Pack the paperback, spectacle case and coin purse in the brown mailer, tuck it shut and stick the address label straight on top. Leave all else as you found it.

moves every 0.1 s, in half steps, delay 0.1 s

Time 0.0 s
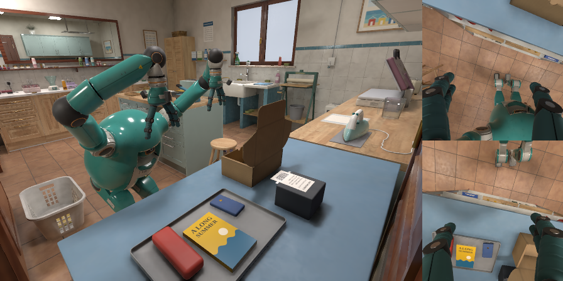C521 R454558432501600500548500588126t500425646i512574647m488574647e393536408 L505558519500600499452499412126t500575645i512426647m488426647e492535585

hold
R500496500 L500496500
R499490501e499490501 L499488501e500492500
R499480501e494476503 L499478501e499480501
R499468501e493464507 L499468501e496468501
R500458500e494458508 L499460499e493462498
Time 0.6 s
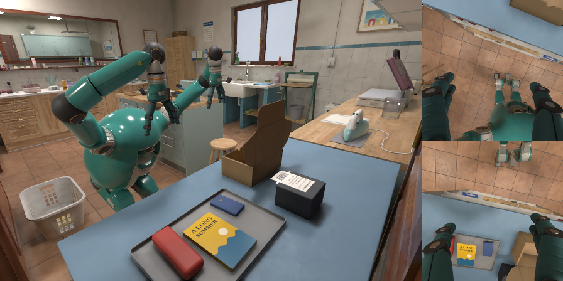C521 R454553432501600500548500588126t500425646i512574647m488574647e392531409 L505553519500600499452499412126t500575645i512426647m488426647e491531584

R500452500499500499500e497456508 L499452499e492456497
R500444500e498454510 L500444500499500499500e487450495
R499450501e500456508 L499450501e489454500
R499458501e497460506 L499458501e492458500
R499458499e497460506 L500458500e493458498
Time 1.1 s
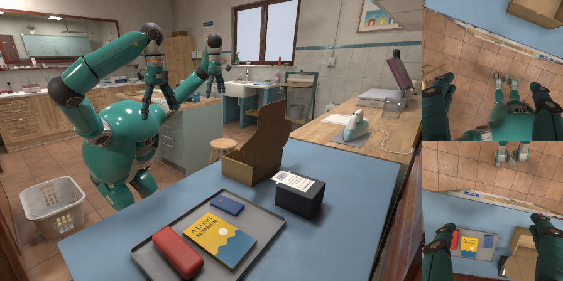C521 R453538432501600499548500588126t500425646i512574647m488574647e392519411 L504538519500600499452499412126t500575645i512426647m488426647e489518584

R499460499e497460506 L500460500e493460498
R500462500e496460504 L500462500e494462500
R500460500e497460506 L500460500e494458500
R499454501e497456506 L499456501e492454500
R499454501499500499500e497456506 L499452501e492454500
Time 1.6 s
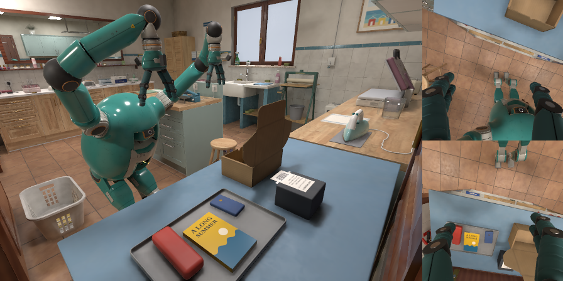C521 R453528432501600499548500588126t500425646i512574647m488574647e391508413 L504528520500600499452499412126t500575645i512426647m488426647e487507583

R499454501e496456507 L499454501500500497500e492454500
R500458500e496458507 L497458500e494458500
R500458500e494458506 L497458500e494458500
R499454501e496454507 L500452500e490454498
R497454500e494454508 L499452501e489452500
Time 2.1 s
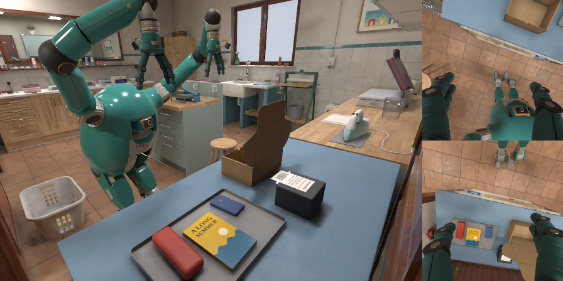C521 R453515432502600499548500588126t500425646i512574647m488574647e390495415 L504515520501600499452499412126t500575645i512426647m488426647e484494583

R497452500e494454508 L499452501e487452498
R499454501e494454511 L500454500e487454498
R500458500e495458513 L500458500e486456497
R503464497e494458517 L501462499e485460495
R503472497e491458520 L503472497e482464495
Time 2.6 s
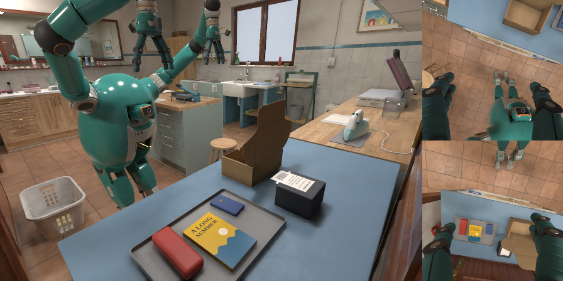C521 R453503432502600499548500588126t500425646i512574647m488574647e389483419 L504503520501600499452499412126t500575645i512426647m488426647e480481582

R506486497501500501500e494470520 L506488497501500501500e483474494
R507498496e501486513 L507498496500500503500e490488493
R509512495 L510510496501500504500
R504498499500500500500
hold
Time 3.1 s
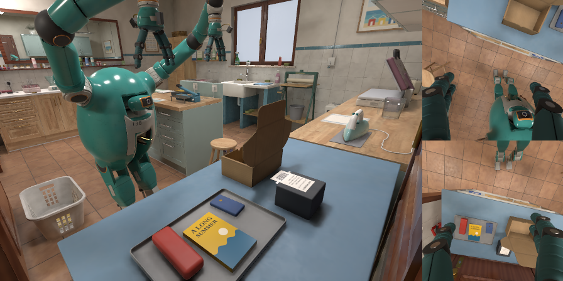C521 R455503431500600500547500588126t500425646i512574647m488574647e389479421 L506503519499600500452499412126t500575645i512426647m488426647e478479580

hold
hold
hold
hold
hold
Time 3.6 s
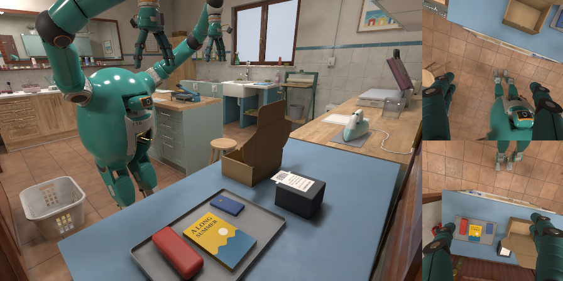C521 R454502432500600500548500588126t500425646i512574647m488574647e389479422 L505502519499600499452499412126t500575645i512426647m488426647e478479580

hold
hold
hold
B502501500
B511503500
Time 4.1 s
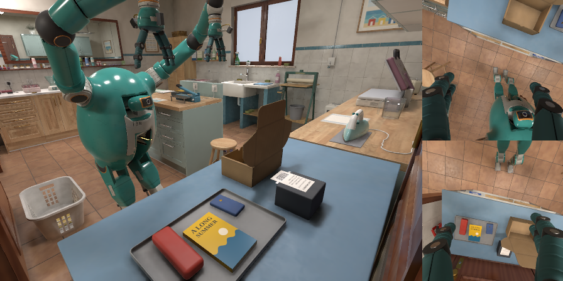C521 R454502432500600500548500588126t500425646i512574647m488574647e389479422 L505502519499600499452499412126t500575645i512426647m488426647e478479580

B524506500
L509504497500500500500 B538510500
L513506496 B549513501
B555514501
B558515501
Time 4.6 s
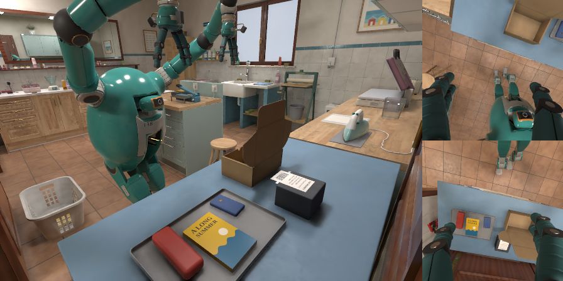C521 R476502426500600500547500588126t500425646i512574647m488574647e411479416 L527502514499600499452499412126t500575645i512426647m488426647e500479575

B556515500
B550513500
B541510500
B530508500
B515504500
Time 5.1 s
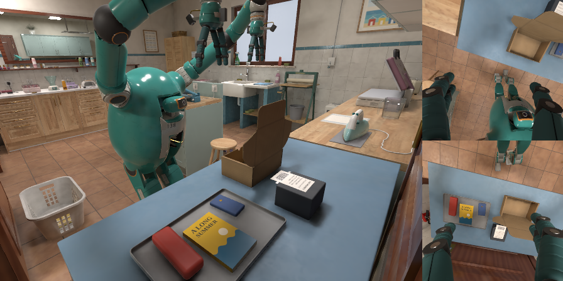C521 R502502420500600500547500588126t500425646i512574647m488574647e436479410 L553502507499600499452499412126t500575645i512426647m488426647e525479569

hold
hold
hold
hold
hold
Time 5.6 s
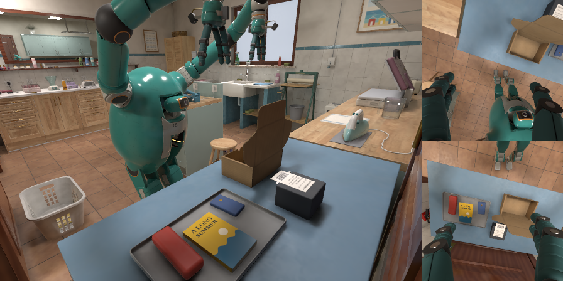C521 R501502420501600500547500588126t500425646i512574647m488574647e437479410 L552502507500600499452499412126t500575645i512426647m488426647e525478568

hold
hold
hold
hold
hold
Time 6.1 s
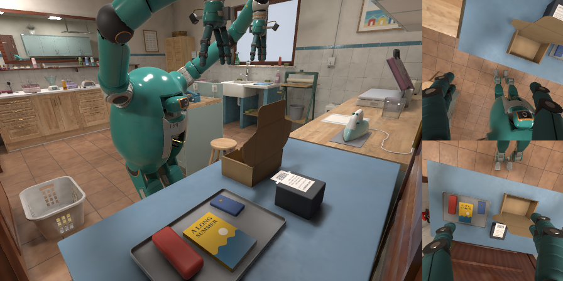C521 R502502420500600500547500588126t500425646i512574647m488574647e437479410 L553502507500600499452499412126t500575645i512426647m488426647e526478568

Rt500498499i500502499m500502499
Rt500491495i500509496m500509496
Rt500482488i500519489m500519489
Rt500477483i500524484m500524484
Rt500481484i500521485m500521485
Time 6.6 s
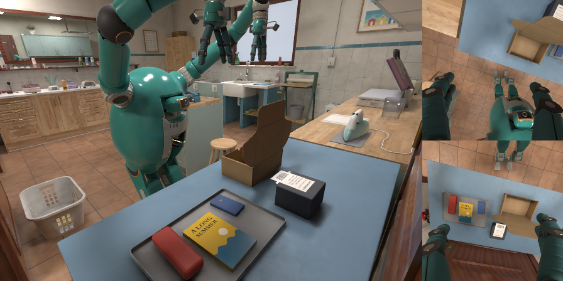C521 R502502420500600500547500588126t500409636i512589638m488589638e437479410 L553502507500600499452499412126t500575645i512426647m488426647e526478568

hold
hold
hold
Ri500501499m500501499
R500508494500504500500t500501501i500499501m500499501
R500522483500512500500t500505504i500496503m500496503e487496495
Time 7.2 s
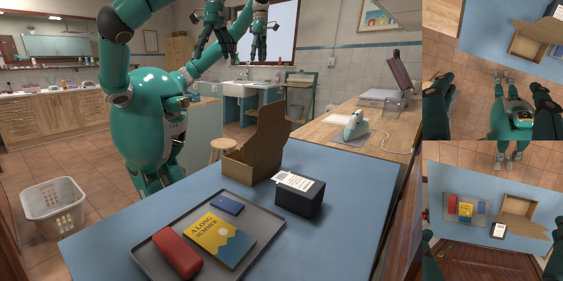C521 R502503420500600500548500588126t500399626i512601629m488601629e437479409 L553502507500600499452499412126t500575645i512426647m488426647e526478568

R499538470500522500500t500502502i500498502m500498502e479504487
R498550460500530500500t500506505i500495504m500495504e479516478
R498560452500536500500t500499500i500500499m500500499e481522474
R500564448500538500500i500500499m500500499e485522476
R501562449500536500500
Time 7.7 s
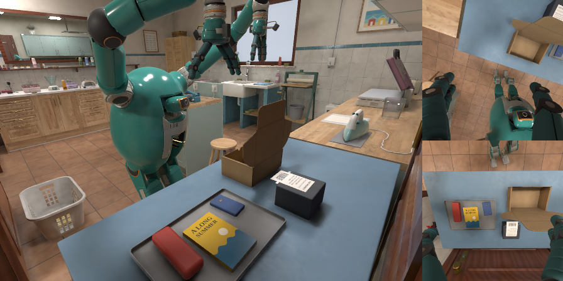C521 R502517408500600500571500570126t500402629i512598632m488598632e432483404 L553502507499600499452499412126t500575645i512426647m488426647e526479568

R500560450499536499500
R497562450500536500500
R497562450500536500500
R498562449500536500500
R498560449500536500500
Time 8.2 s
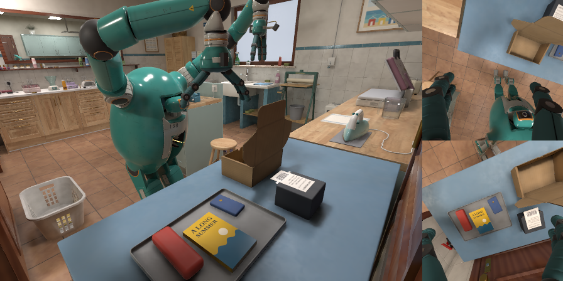C521 R502534395500600500591500542126t500401629i512597632m488597632e429490398 L553502507500600499452499412126t500575645i512426647m488426647e526479568

R498560449499536499500e493520487
R498562449499536499500
R498562449500536500500
R498564452500536500500
R498564452499536499500
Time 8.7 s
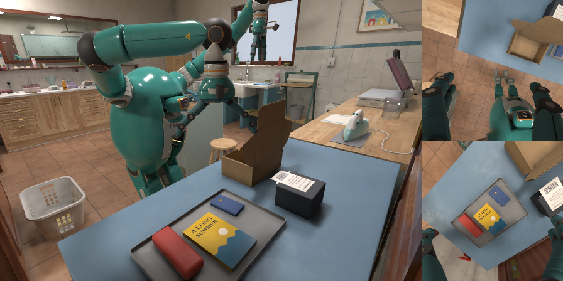C521 R502551381500600500600500508126t500401629i512597632m488597632e429497395 L553502507500600499452499412126t500575645i512426647m488426647e526478568

R498562452499536499500
R498562452500536500500
R498564455500536500500
R500566456500536500500
R500568456499536499500
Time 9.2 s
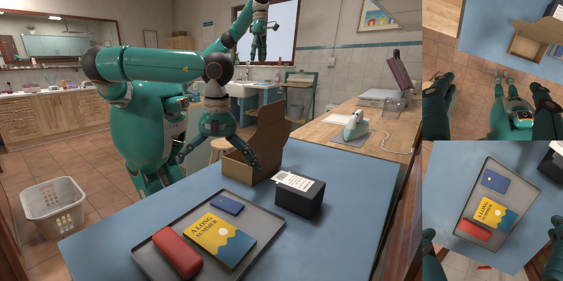C521 R502568368499600501597501474126t500401629i512597632m488597632e432506392 L553502507500600499452499412126t500575645i512426647m488426647e526478568

R500568459497536500500
R500570462499536501500
R499570467500536500500e520534501
R501572472499534499500e517532500 L500500500
R502562479499530499500e514532500
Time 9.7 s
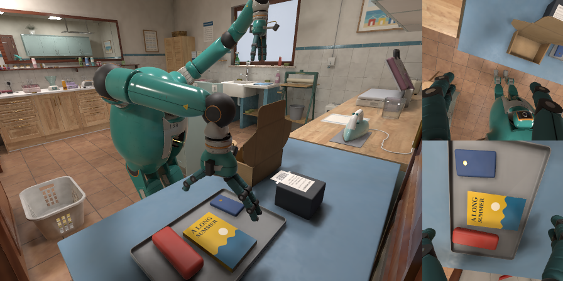C521 R502588358499600500582501443126t500401629i512597632m488597632e437516392 L553502507500600499452499412126t500575645i512426647m488426647e526478568

R500550486499524499500e511528500
R502528493499514499500
R499512499499506499500
hold
R500500500500500500500
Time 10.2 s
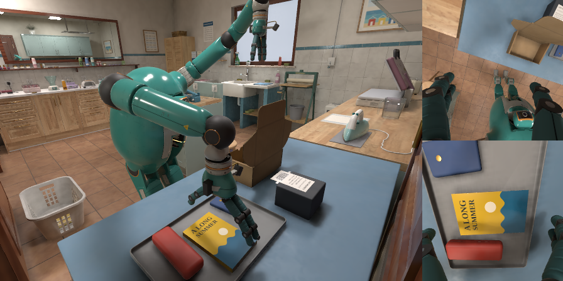C521 R502595356500600500574500433126t500401629i512597632m488597632e438520392 L553502507500600499452499412126t500575645i512426647m488426647e526478568

hold
hold
R496522504
R491546511
R490552512
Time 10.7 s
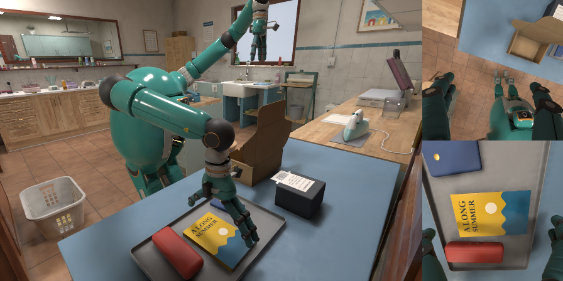C521 R501600358500600500574500433126t500401629i512597632m488597632e438522391 L553502507500600499452499412126t500575645i512426647m488426647e526478568

R494544508
R496538504
R497530503
R499518501
R497508503
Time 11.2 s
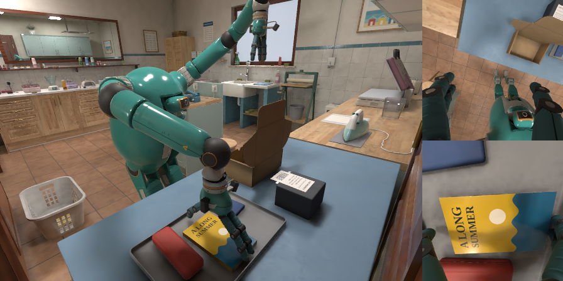C521 R500609359500600500574500433126t500401629i512597632m488597632e437526391 L553502507500600499452499412126t500575645i512426647m488426647e526478568

R490504510i500502499m500502499
R484500512
R488500511i500502499m500502499
hold
R504498496i500499500m500499500
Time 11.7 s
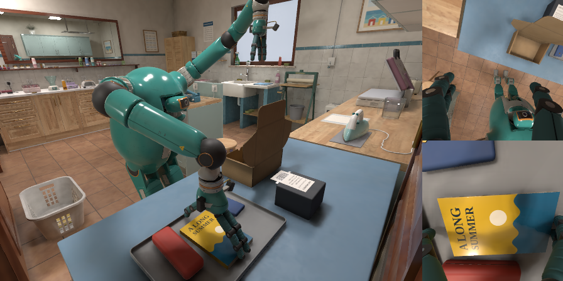C521 R498610361500600500574500433126t500401629i512600630m488600630e434525390 L553502507500600499452499412126t500575645i512426647m488426647e526478568

R510496490i500499501
hold
R503500497
Rm500502499
hold
Rt500505505i500497502m500495503
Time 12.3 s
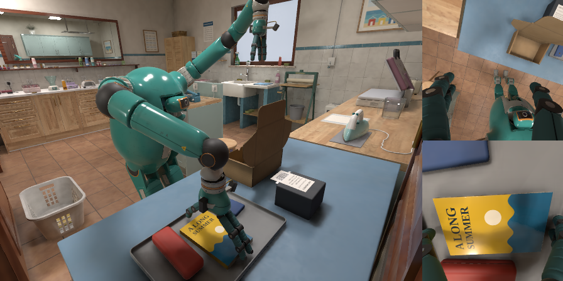C521 R499609360500600500574500433126t500401629i512599631m488599631e436526390 L553502507500600499452499412126t500575645i512426647m488426647e526478568

Rt500513510i500489507m500487508
Rt500514511i500489507m500488508
Rt500514509i500490506m500489507
Rt500501500m500504497
Rt500506503i500493504m500495503
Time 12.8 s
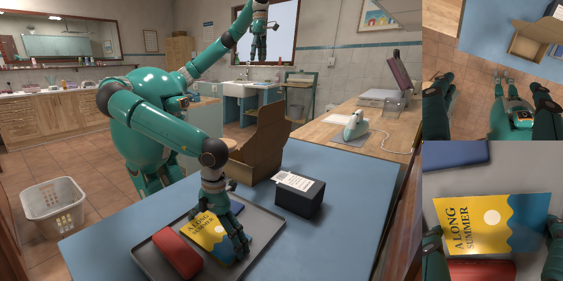C521 R499609360500600500574500433126t500411637i512591637m488591636e436526390 L553502507500600499452499412126t500575645i512426647m488426647e526478568

Rt500510505i500489505m500490505
Rt500515508i500486507m500487507
R500498500m500489505
R499480501500498500500i500488506m500490505e499482501
R497456503500496500500e492468500
R496428510500488500500e477456497
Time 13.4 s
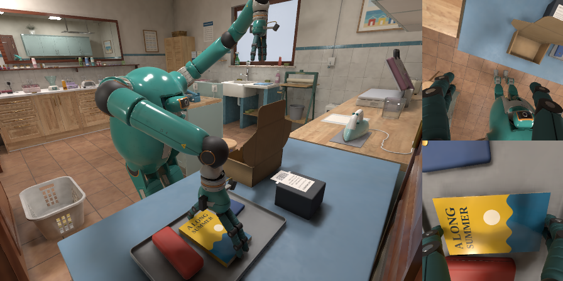C521 R499604360500600500575500434126t500411637i512589637m488589637e435522390 L553502507500600499452499412126t500575645i512426647m488426647e525478568

R487416521501480501500e468450495
R484408535500472500500e456444495
R482406545500468500500e452444499
R480412557503468500500e456450500
R483418566503468500500
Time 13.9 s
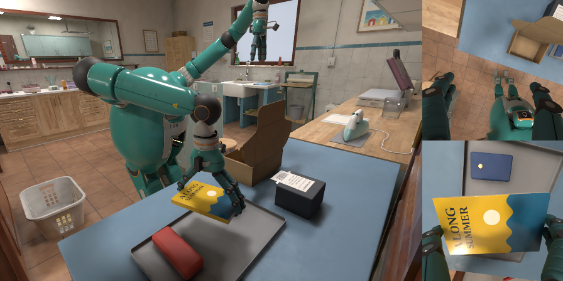C521 R494581370501600500590499456126t500411637i512589637m488589637e423508389 L553502507500600499452499412126t500575645i512426647m488426647e526478568

R487424573501468501500
R494426578501468501500
R498432585501468501500
R503440588501468501500
R510448592501468501500e511470514
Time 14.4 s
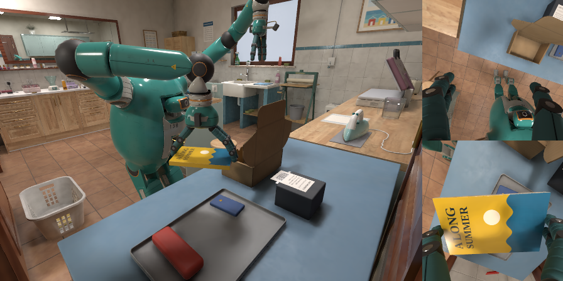C521 R492562392500600499599500485126t500411637i512589637m488589637e417499391 L553502507500600499452499412126t500575645i512426647m488426647e526479568

R517456597501466501500e521472516
R524466598503466500500e533476518
R533478598501468501500
R543488597500468500500
R550500593501468499500
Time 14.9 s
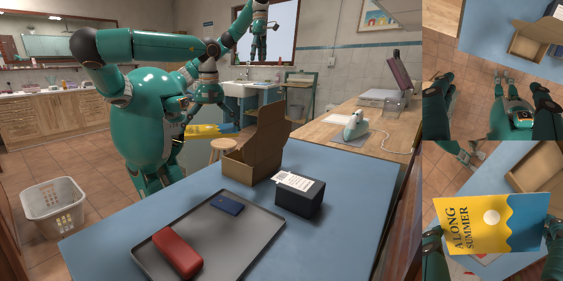C521 R501554421500600499598500519126t500411637i512589637m488589637e428493396 L553502507500600499452499412126t500575645i512426647m488426647e526478568

R556516588503468500500t500515507m500492504e577500532
R562526579500468500500e581504536
R566538572500466500500e581514539
R570546565501466499500
R572552556501468499500
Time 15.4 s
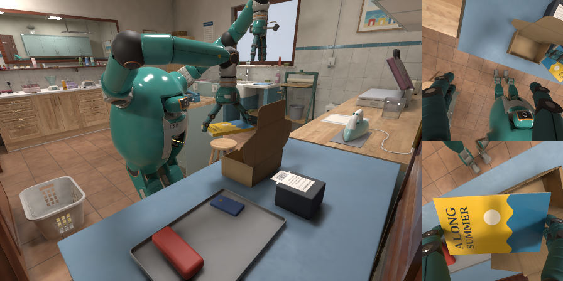C521 R517562440500600500589500546126t500412637i512589637m488590637e450496407 L553502507500600499452499412126t500575645i512426647m488426647e526478568

R570562547500468500500
R571564543500468497500
R568562537500470497500
R555552525499476499500e548536542
R538538517499482499500e532524531
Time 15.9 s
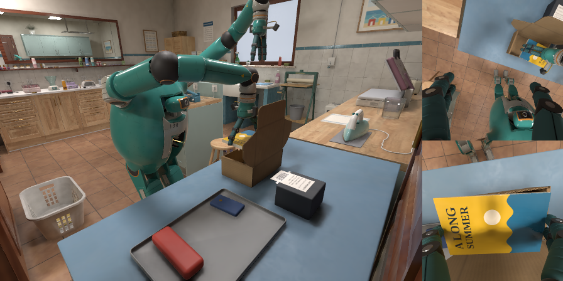C521 R535578451499600500572501569126t500412637i512590637m488590637e468509419 L553502507500600499452499412126t500575645i512426647m488426647e526478568

R521518508500490497500e514512515
hold
hold
hold
R509514492
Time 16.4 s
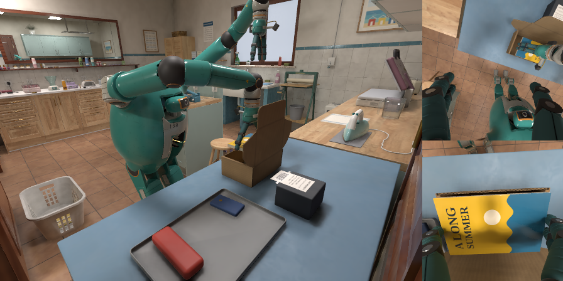C521 R537581452500600500569500572126t500412637i512590637m488590637e470511421 L553502507500600499452499412126t500575645i512426647m488426647e526478568

R517532483
R517556483
R513572488
R506580494
R501576499e508538506
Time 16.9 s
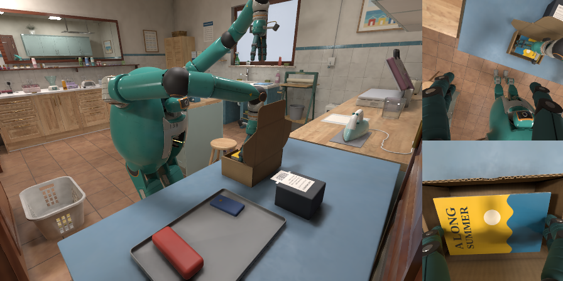C521 R541596448500600500569500572126t500412637i512590637m488590637e473521422 L553502507500600499452499412126t500575645i512426647m488426647e526478568

R499560501
R499542501
R500532500
R500526500
R500512500
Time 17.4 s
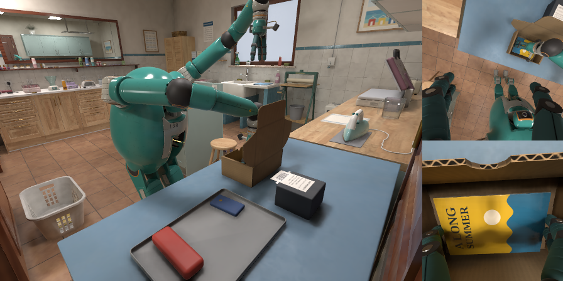C521 R541609449500600500569500572126t500412637i512590637m488590637e474528423 L553502507500600499452499412126t500575645i512426647m488426647e526478568

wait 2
R500500500t500507504i500494504m500495503
Rt500499500i500500501m500500501
Rt500498499i500501499m500502499
Rt500497498i500502498m500503498
Rt500497497i500504497m500504497
Rt500497497i500504497
Rt500497497m500502499
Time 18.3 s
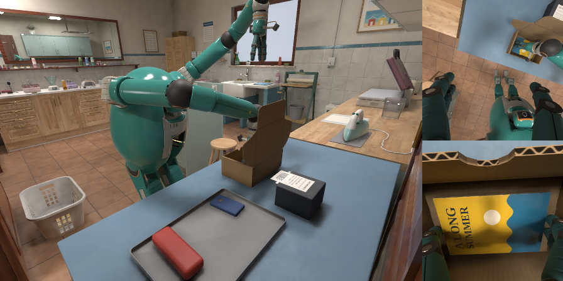C521 R541609449500600500569500572126t500408634i512593635m488594634e474528423 L553502507500600499452499412126t500575645i512426647m488426647e526478568

Ri500501499
hold
Rm500499500
R500492500
R500480500
R500464500
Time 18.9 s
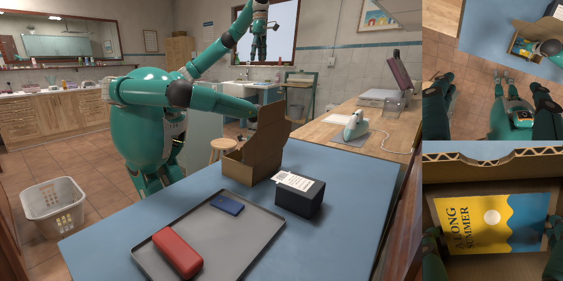C521 R541608449500600500569500572126t500405632i512595633m488594634e474527423 L553502507500600499452499412126t500575645i512426647m488426647e526478568

R500446503
R497434503e494458497
R497430503i500499500e493454498
R497438503e494462500
R497452503
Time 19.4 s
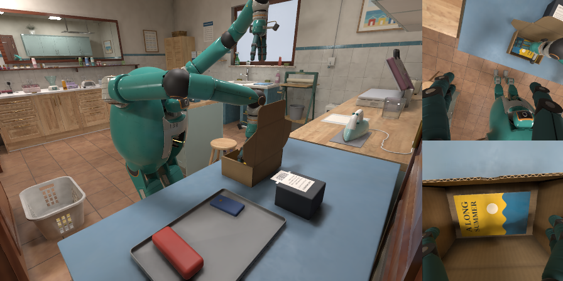C521 R540592449501600500569500572126t500405632i512594634m488594634e472517422 L553502507500600499452499412126t500575645i512426647m488426647e526478568

R499470501
R501488501
hold
R500500500
hold
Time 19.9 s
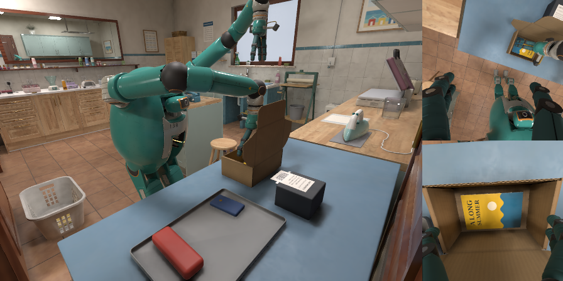C521 R540587450500600500569500572126t500405632i512593634m488594634e472515422 L553502507500600499452499412126t500575645i512426647m488426647e526478568

R493488493t500508507i500491507m500492506
R482470484t500512509i500487509m500488508
R467454468500502500500t500513509i500489508
R450450451t500515509i500487508m500488508
R437454436t500512505i500488505m500488506e436464442
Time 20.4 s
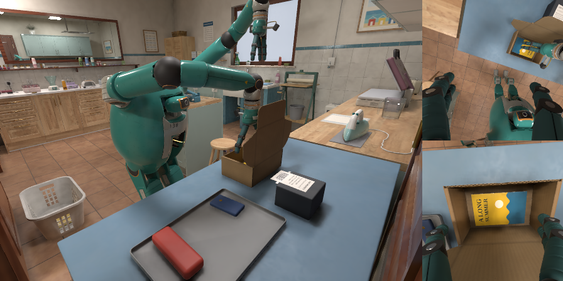C521 R533578443501600500570500571126t500419642i512581643m488582642e465509414 L553502507500600499452499412126t500575645i512426647m488426647e526478568

R431466427t500510504i500487504m500488505e428470442
R430480423t500507501i500489501m500487502e425482441
R431490419501502501500i500487500m500489501e425490447
R433500418t500503500i500488500m500487500e426498451
R434502416t500506500i500488500m500488500e423500457
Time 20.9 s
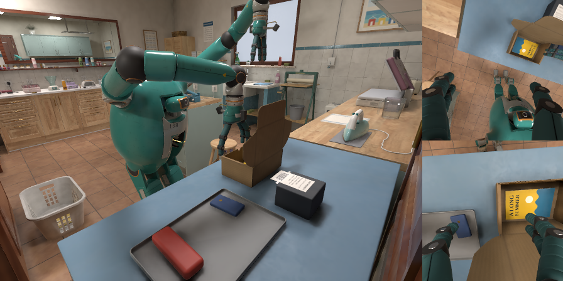C521 R515572421501600500571499571114t500431646i512560647m488563647e443504399 L553502507500600499452499412126t500575645i512426647m488426647e526478569

R434512416t500510500i500488500m500488500e429506463
R439510412t500510500i500489500m500488500e429506468
R439516412499502501500t500509499i500495500m500495500e433510473
R443520414t500508499i500496500m500495500e438510479
R446524414t500508500i500498500m500497500e445512483
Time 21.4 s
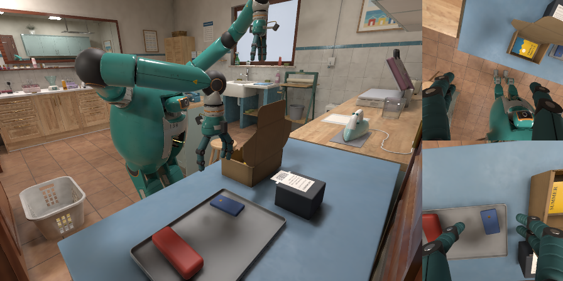C521 R496577395500600500571500570086t500445645i512548647m488549647e424506390 L553502507500600499452499412126t500575645i512426647m488426647e526479568

R447524410t500502500m500499500e448512486
R450524410500502500500t500502501i500495500m500495500
R451528408t500502500i500499500m500499500
R453528407t500502500i500499500m500499500
R457528406t500508500i500497500m500496500
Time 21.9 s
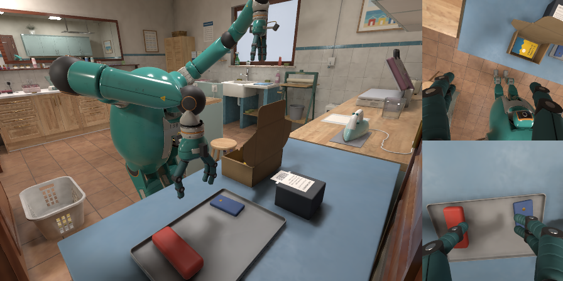C521 R484584373500600500572499570080t500449646i512545647m488546647e412511387 L553502507500600499452499412126t500575645i512426647m488426647e526478568

R461528404t500503500i500502500m500501500
R464526404499502501500m500501500e503516497
R471522414e510514499
R482516434e513514499
R488512461
